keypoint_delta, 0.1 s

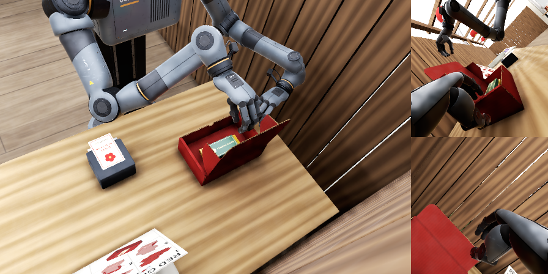R 201 705 496, 19 91 -37, 62 -40 -67, 27, tips 17 25 124, 25 68 125, 6 68 124, -14 68 121. L 330 970 700, -32 80 -51, 56 59 58, 44, tips 17 -16 124, 26 -77 125, 6 -77 124, -15 -76 121. Base. Camera 1055, 12 84 52, 99 -14 0

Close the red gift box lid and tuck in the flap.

R520505482503504517499502502t500501500i500500500m500500500r500500500 L500500500500501500500501500t500500500i500500500m500500500r500500500 B500500500
